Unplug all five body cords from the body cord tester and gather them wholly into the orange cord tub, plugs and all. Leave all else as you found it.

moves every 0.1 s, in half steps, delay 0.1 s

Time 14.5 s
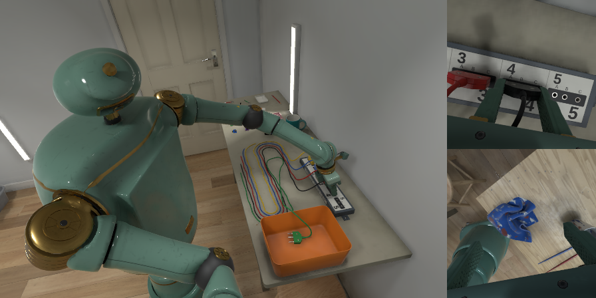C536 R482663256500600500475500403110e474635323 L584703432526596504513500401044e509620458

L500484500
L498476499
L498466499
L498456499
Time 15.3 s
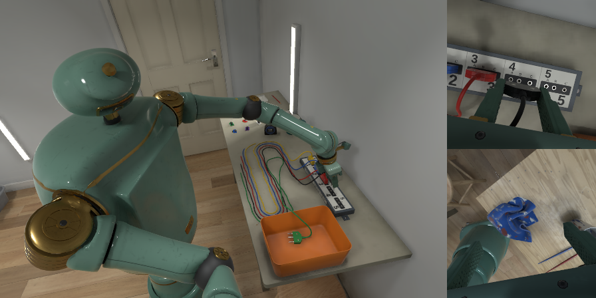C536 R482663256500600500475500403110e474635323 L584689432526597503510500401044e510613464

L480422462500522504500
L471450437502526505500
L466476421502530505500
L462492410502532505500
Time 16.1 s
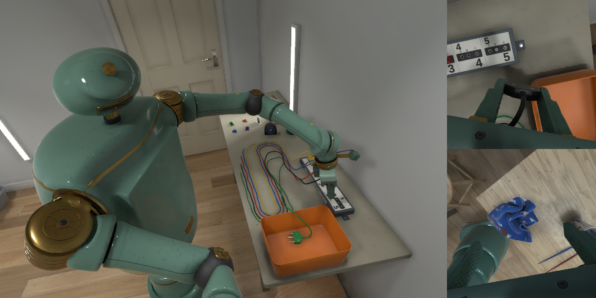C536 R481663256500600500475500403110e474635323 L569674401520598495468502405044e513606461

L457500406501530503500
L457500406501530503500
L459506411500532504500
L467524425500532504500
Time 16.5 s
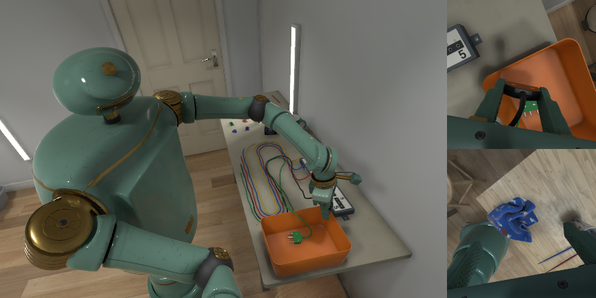C536 R482663256500600500475500403110e474635323 L560675380516598492446502416044e515607449

L474546441500530504500
L481568465501528503500
L491582486500524500500
L495588496499520502500
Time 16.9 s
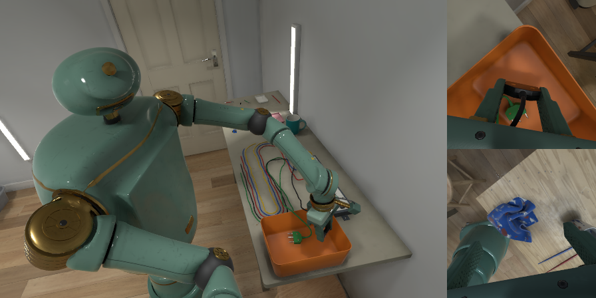C536 R482663256500600500475500403110e474635323 L554687369510599490428500430044e514613438

L498582499501518503510
L501550503500512500500
hold
hold
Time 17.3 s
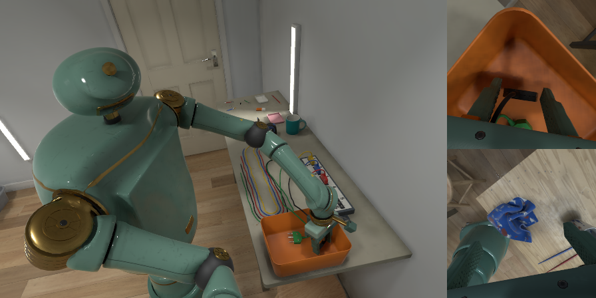C536 R482663256500600500475500403110e474635323 L554701369508599489421499439054e511622432

L499500502
hold
hold
hold
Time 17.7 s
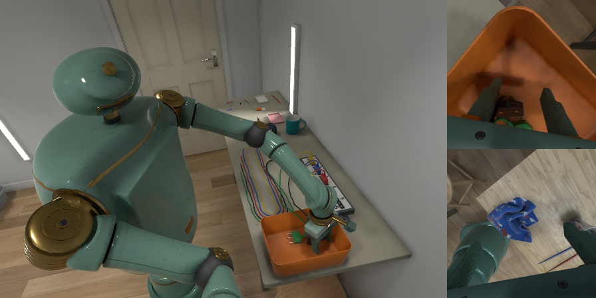C536 R482663256500600500475500403110e474635323 L554701369508599489421499439054e511623432

hold
hold
hold
L499498502
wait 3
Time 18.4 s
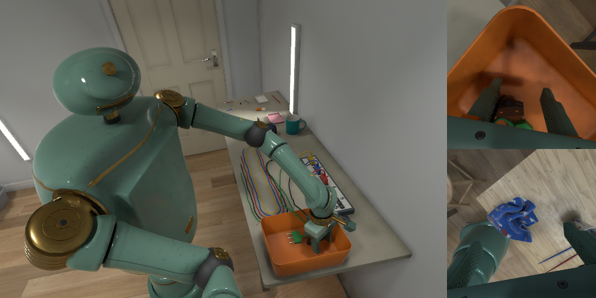C536 R482663256500600500475500403110e474635323 L554701369508599489421499439054e511623433

L500454500501494498500
L499410502501486498500e522448532
L504398512499482497500
L509408527499480497500
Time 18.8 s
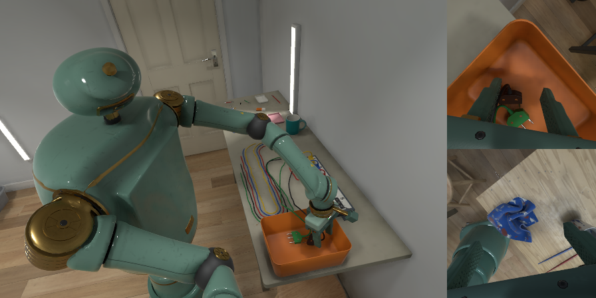C536 R481663256500600500475500403110e474635323 L554689370510599489425501434054e513617436

L517436556499474497500
L527466581498470499500
L532486596498468499500
L532494600499468497500
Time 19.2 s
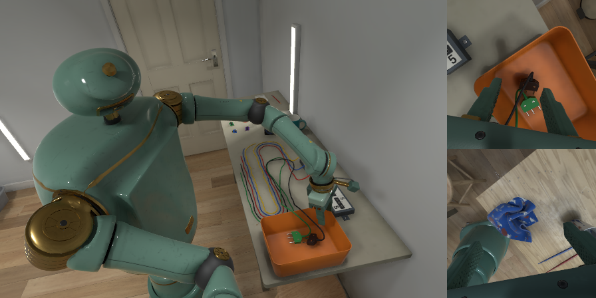C536 R481663256500600500475500403110e474635323 L559677383514598490440501420054e515609449

L531498602500470496500
L530500600500470496500
L530500600499470497500
L532498600499470497500
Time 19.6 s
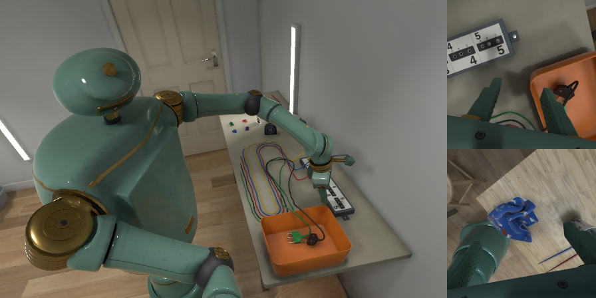C536 R481663256500600500475500403110e474635323 L567677406519598494461501408054e512608463

L531498602499470497500e483488545
L530500601500470496500
L532498600500470496500
L531500598500470496500
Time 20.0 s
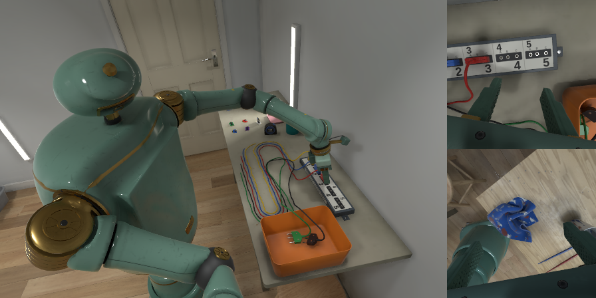C536 R482663256500600500475500403110e474635323 L574677429522597497484501401054e507606474

L529512592500468496500
L525532580499470497500
L515562551499476497500
L507586522500482496500
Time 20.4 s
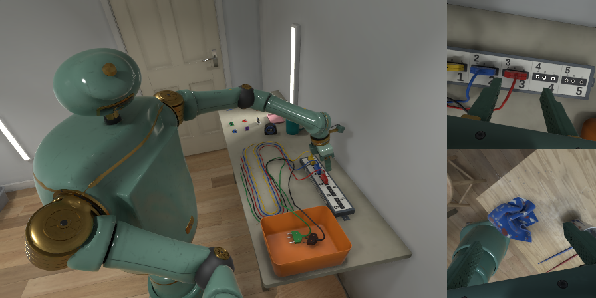C536 R481663256500600500475500403110e474635323 L581682447524597502507500400054e505607478

L502578505501490496500
L499560497
L499550497
L498542499
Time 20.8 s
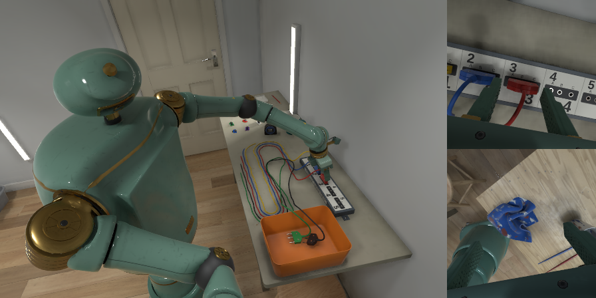C536 R482663256500600500475500403110e474635323 L581698449525597504513500401054e505616473

L498526499
hold
hold
hold
L500498500500500500460
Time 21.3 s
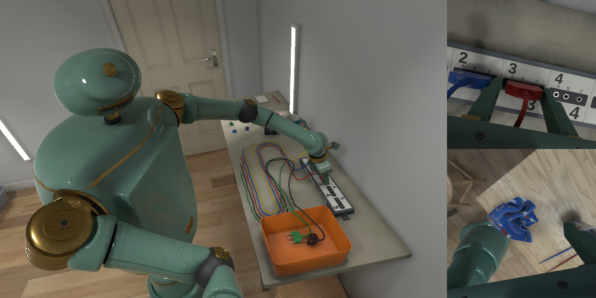C536 R482663256500600500475500403110e474635323 L581703449526597504513500401054e505619470

L500498500500500500460
L500498500500500500460
L499498502500500500490
L499498502500500500490
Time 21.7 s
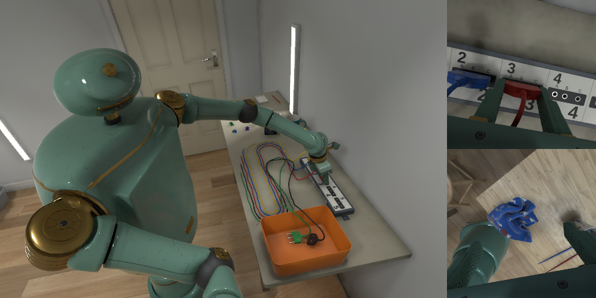C536 R481663256500600500475500403110e474635323 L581703448526597503513500401044e505619470

L499498502500500500490
hold
L499490502
L499484502e502484507
L499476502
L499466502
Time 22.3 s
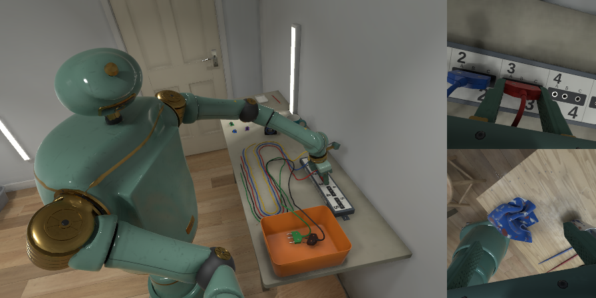C536 R482663256499600500475500403110e474635323 L581703448525597503513500401044e506618470

L499456502
L499448502
L497432501500506500500
L498412495499512502500
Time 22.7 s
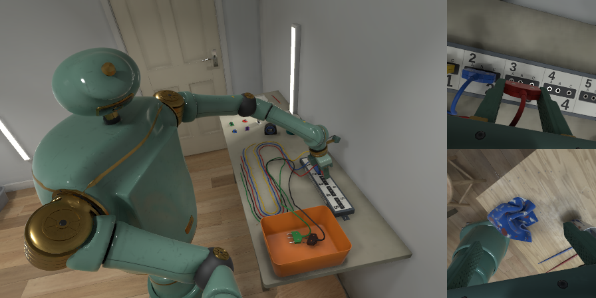C536 R481663256500600500475500403110e474635323 L581693449526597503512500401044e505614473

L489410474501518503500
L476420450502524505500
L464450426500526504500
L457480411500526504500
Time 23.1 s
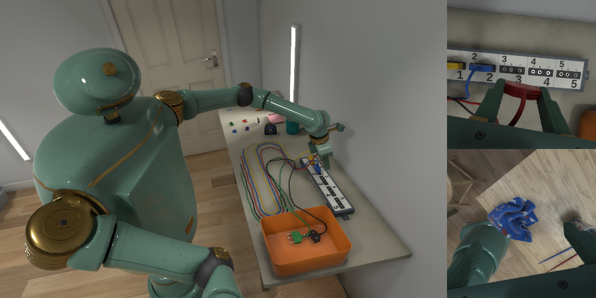C536 R481663256500600500475500403110e474635323 L578675442525597500497501400044e504606479

L453496405500526504500e514494480
L454500403500526504500
L452498402500526504500
L451500404500526504500
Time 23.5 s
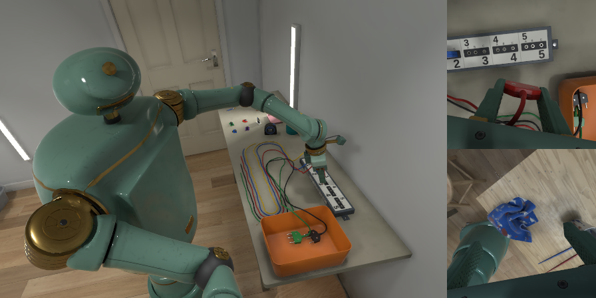C536 R482663256500600500475500403110e474635323 L568674421522598496478501403044e506604476

L453500405501526503500
L453500405501526503500
L453498405500526504500
L453500405500526504500
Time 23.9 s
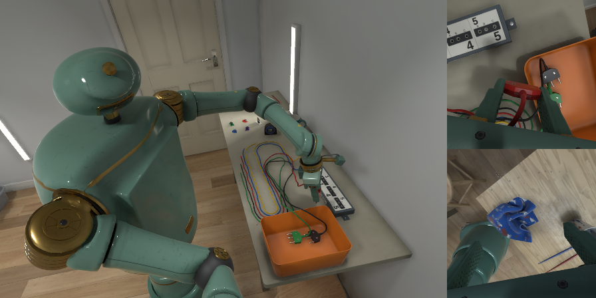C536 R482663256500600500475500403110e474635323 L557674400519598493459502409044e510606467

L453500405501526503500
L454504407501526503500
L458522415500528504500
L463546428500528504500
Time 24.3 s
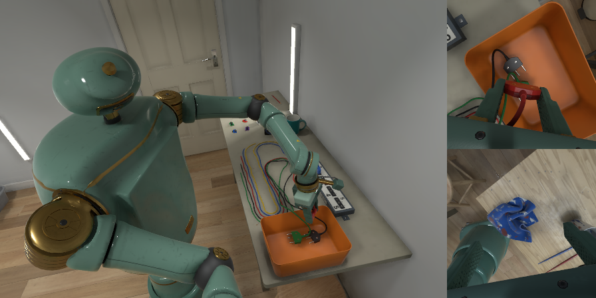C536 R482663256500600500475500403110e474635323 L547675381515598492443502418044e514608453

L477568455499526502500
L490582481499524502500e490544475
L495590496499522502500e486544480
L497586501500520500510
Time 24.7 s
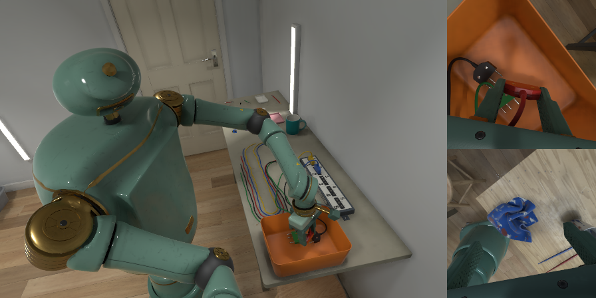C536 R481663256500600500475500403110e474635323 L542692370509599489426500433044e513616443

L499552502500512500500
hold
L501500503
hold
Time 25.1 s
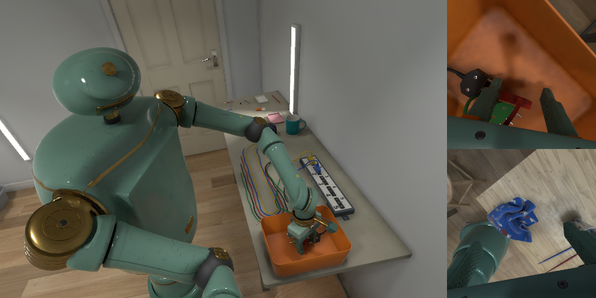C536 R482663256500600500475500403110e474635323 L541701370508599489421500439054e511622440

hold
hold
hold
L500452500501494498500
L501406503499486497500
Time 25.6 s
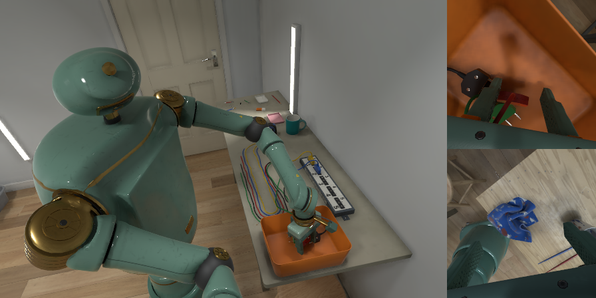C536 R482663256500600500475500403110e474635323 L541700370508599489422500438054e511622440

L507394516499482497500
L511406532499478497500
L524436561499474497500
L535470588500474500500
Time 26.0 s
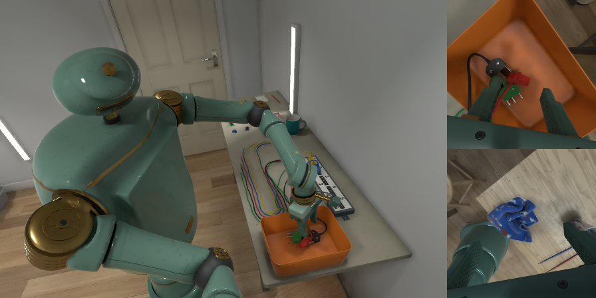C536 R481663256500600500475500403110e474635323 L544679375513599489432501427054e514611448

L538490602500474500500
L538496602499474497500
L538498602500474496500
L536500602499474497500
